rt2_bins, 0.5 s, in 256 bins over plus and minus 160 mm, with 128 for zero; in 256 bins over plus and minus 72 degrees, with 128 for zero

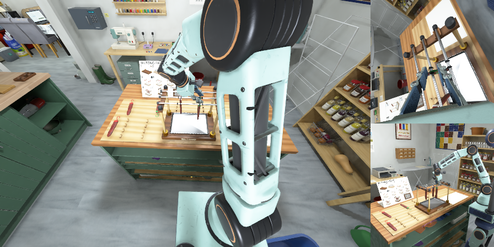R 558 73 283, 38 -51 -77, -88 6 -47, 31. Base. Camera -3 138 718, 65 2 -76, 3 -100 0

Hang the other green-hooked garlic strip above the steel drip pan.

0 124 133 166 128 128 128 197 128 128 128
